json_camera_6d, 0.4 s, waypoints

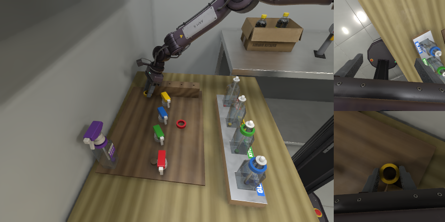R -99 -97 852, -37 76 53, -39 -65 66, 40. L 367 126 199, 2 71 70, -74 -46 49, 110. Base. Camera 562, -2 -71 -70
{"right": {"position": [-0.099, -0.097, 0.852], "rotation": [-0.844, -0.042, -0.534, -0.385, -0.645, 0.659], "gripper": 0.040}, "left": {"position": [0.367, 0.126, 0.199], "rotation": [-0.672, 0.533, -0.515, -0.740, -0.462, 0.489], "gripper": 0.110}, "base": [0.000, 0.000, 0.000]}

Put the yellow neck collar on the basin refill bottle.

{"right": {"position": [-0.080, -0.097, 0.781], "rotation": [-0.794, 0.028, -0.608, -0.497, -0.606, 0.621], "gripper": 0.032}, "left": {"position": [0.368, 0.125, 0.198], "rotation": [-0.672, 0.532, -0.516, -0.741, -0.463, 0.487], "gripper": 0.110}, "base": [0.000, 0.000, 0.001]}
